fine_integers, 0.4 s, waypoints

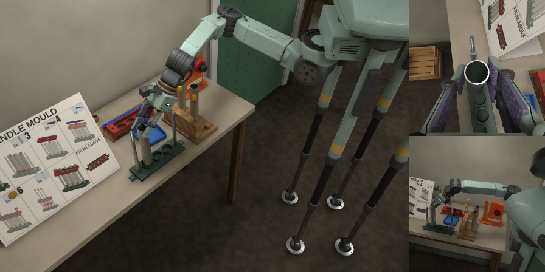R 780 263 194, 47 42 -78, 66 -75 0, 32. Base. Camera 525 1042 1003, 5 -69 -73, -100 -8 1
78017,26319,19419,-25772,-9766,-9063,3174,0,0,0

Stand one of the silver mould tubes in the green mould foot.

78134,26290,18855,-25772,-9766,-9066,2206,0,0,-2
